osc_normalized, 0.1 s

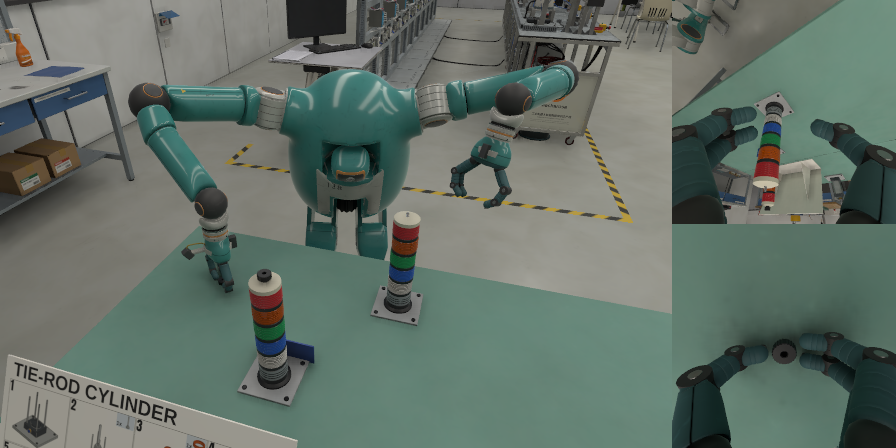R 443 -327 3, 0 -1 -100, -86 -51 0, 30, tips 0 -24 129, 12 23 130, -12 23 131. L 415 278 236, 22 -26 -94, 76 64 0, 55, tips 0 36 134, 12 -36 135, -12 -35 135. Base. Camera 1316 -42 746, -84 0 -54, 0 100 1

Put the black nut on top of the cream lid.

[0.000, 0.000, 0.000, 0.000, 0.000, 0.000, 0.55, 0.000, 0.012, 0.000, 0.000, -0.013, 0.001, 0.000, -0.017, 0.000, 0.000, 0.000, 0.000, 0.000, 0.000, 0.000, 0.13, 0.000, 0.000, 0.000, 0.000, 0.000, 0.000, 0.000, 0.000, 0.000, 0.000, 0.000, 0.000]
